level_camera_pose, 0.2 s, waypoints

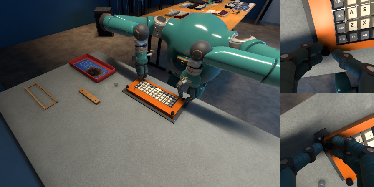R 7 454 625, -1 100 0, 45 0 -89, 16, tips 0 -17 145, 12 16 146, -12 16 147. L 218 454 451, 0 100 0, -60 0 80, 15, tips 0 17 145, 12 -15 146, -12 -16 146. Base. Camera 501, 1 69 72, 100 -1 0
R502613406499600500545500411016t500500500i500500500m500500500 L555614363500600500440500580015t500500500i500500500m500500500 B500500500

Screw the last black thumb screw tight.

R502613406499600500581501441016t500501500 L554614362500600500410500543016t500499500i500500499
